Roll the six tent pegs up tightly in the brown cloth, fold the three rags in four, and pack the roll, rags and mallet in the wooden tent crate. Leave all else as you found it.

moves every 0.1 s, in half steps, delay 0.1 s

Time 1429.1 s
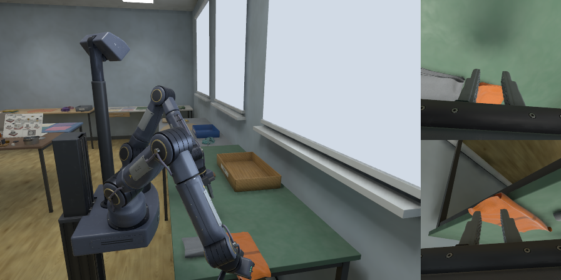C514 R530659429535577554414504550028e475547420 L498640522528596502582475551034e445524556

R505496493525518519500 L480482541494478511500
R505496493525516519500 L480480541494480511500
R507498493525516519500 L481480539494480511500
R507500495523516520500 L480484541494478511500
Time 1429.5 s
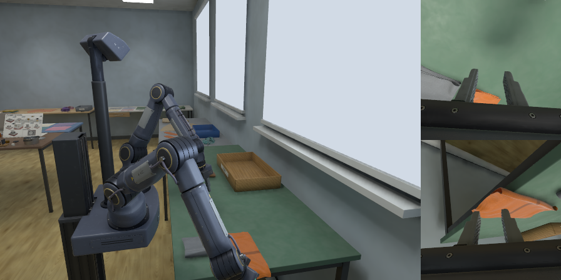C514 R531659427531570564422481559031e479553418 L495636531520598501575484564038e441522565

R506502499522512522500 L480488543494478509500
R506506501522510524500 L482492545495478507500
R506510503522508526500 L483494548495478505500
R508510503522508526503 L481496547497478508500
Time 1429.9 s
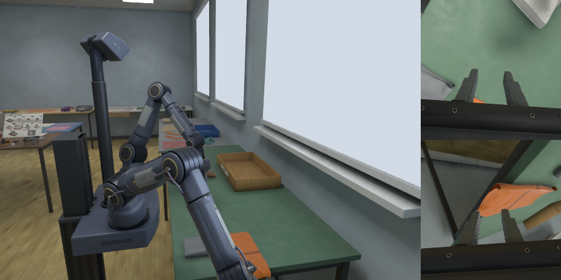C514 R533660426527564572433458561031e483560417 L491633539513599499564492576038e437520573

R508510503522508526500 L481496547497476508500
R508508503522508526500 L483496546495476505500
R505508505522508526500 L483498548495478505500
R506508503522508526500 L481496547495478505500
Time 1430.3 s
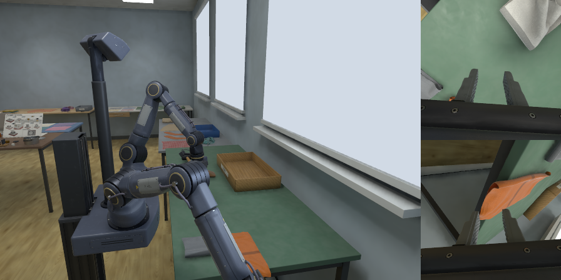C514 R535662427519556581447437556034e487570415 L488632549508600498551498586038e433520578

R508508503522508526500 L481496547495476507500
R509508504522508526500 L483496548495476507500
R509508504522508526500 L483496546495478505500
R508508503524508527500 L481496547497478506500
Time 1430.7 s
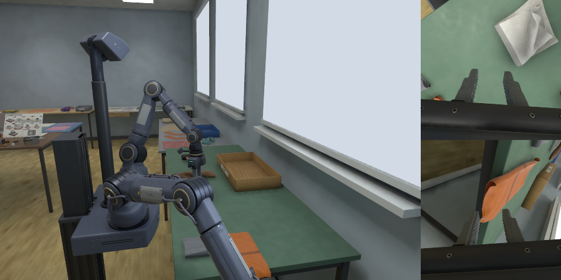C514 R537664427513546588464419547034e489582414 L485632559504600495535503594038e429519583

R508508503524508527500 L481496547497476508500
R508508503522508526500 L483496546495476507500
R509508504522508526500 L483496548495478505500
R508506503518506522500 L485496540497482504500
